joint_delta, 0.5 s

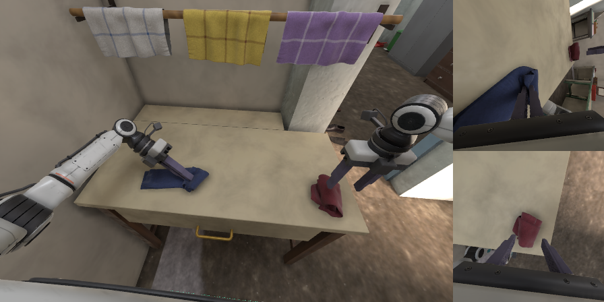R joints 90 62 -100 105 88 -80 -137, 443 -320 888, 0 1 -100, 0 -100 -1, 71. L joints 38 37 -37 69 96 -88 -1, 473 181 806, -16 -72 -68, -14 -66 73, 6. Torso joints 374. Base. Head 6 49. Camera 147 8 1340, 66 7 -75, 10 -100 0

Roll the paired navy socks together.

L501501499508497500510512 B500500500
